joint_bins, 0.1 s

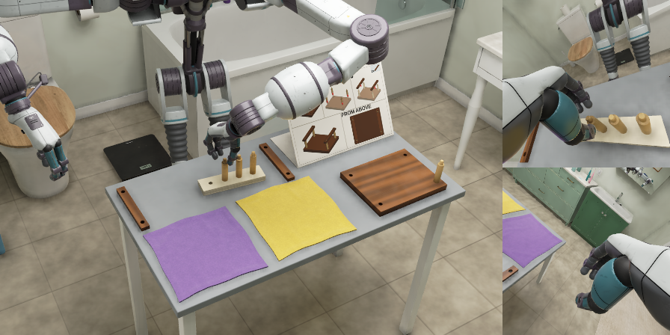R joints 78 94 -64 107 99 -52 -12, 578 -555 1118, 0 1 -100, 92 39 0, 40, tips 21 28 153, 34 88 155, 9 89 154. L joints 100 29 -109 110 117 -61 -83, 434 -34 920, -1 1 -100, 87 49 0, 34, tips 21 -31 153, 34 -85 154, 9 -86 154. Torso joints 530. Base. Camera 1981 -494 2221, -72 26 -64, 32 95 2

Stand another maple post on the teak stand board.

128 128 128 128 128 128 128 85 128 128 128 128 128 128 128 128 128 127 127 127 127 127 129 127 65 128 127 128 128 128 128 128 128 128 128 128 128 128
